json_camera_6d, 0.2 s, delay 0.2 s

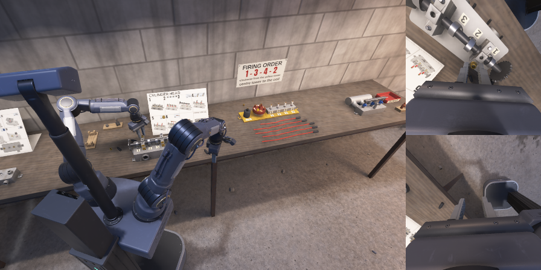R 66 119 1125, 2 74 68, -27 65 -70, 40. L -388 -1 1327, 2 73 68, -64 54 -55, 22. Base. Camera 1037, -2 -73 -68
{"right": {"position": [0.066, 0.119, 1.125], "rotation": [0.961, 0.175, -0.213, -0.275, 0.655, -0.704], "gripper": 0.040}, "left": {"position": [-0.388, -0.001, 1.327], "rotation": [0.768, 0.425, -0.479, -0.640, 0.535, -0.551], "gripper": 0.022}, "base": [0.000, 0.000, 0.000]}

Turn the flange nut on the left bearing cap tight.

{"right": {"position": [0.066, 0.120, 1.125], "rotation": [0.961, 0.175, -0.212, -0.275, 0.654, -0.704], "gripper": 0.040}, "left": {"position": [-0.387, -0.003, 1.325], "rotation": [0.762, 0.429, -0.485, -0.647, 0.530, -0.548], "gripper": 0.027}, "base": [0.000, 0.000, 0.000]}
